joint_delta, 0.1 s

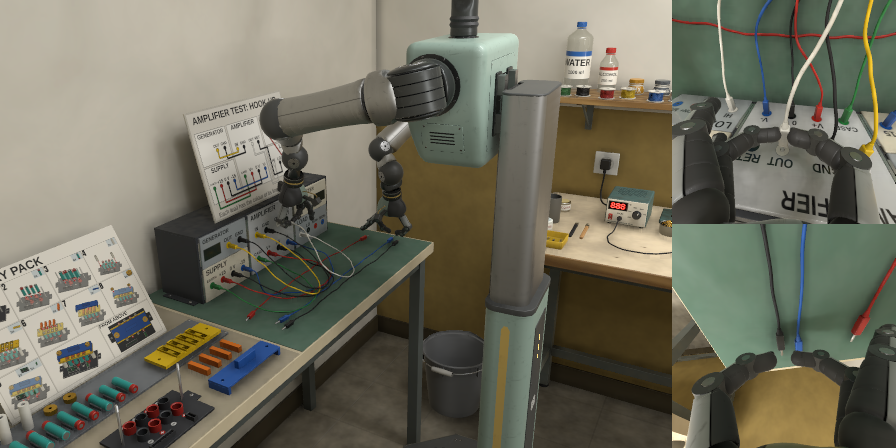R joints 62 51 -107 110 -70 -41 153, 367 -317 43, 7 -25 -97, 100 -4 9, 14, tips 0 -17 129, 23 100 131, 0 15 130, -23 100 131. L joints 78 4 -104 68 -58 -14 57, 596 -63 129, 22 -15 -96, 12 98 -13, 5, tips 0 13 128, 23 -77 145, 0 -10 131, -23 -77 145. Torso joints 929. Base. Camera -407 1434 815, 46 -81 -36, -88 -48 -3

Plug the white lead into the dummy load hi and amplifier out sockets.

R487505497481528497473501t500501500i500503497m500499500r500503498 L495496497488507501492495t500491495i500500500m500515490r500500500 B500500500
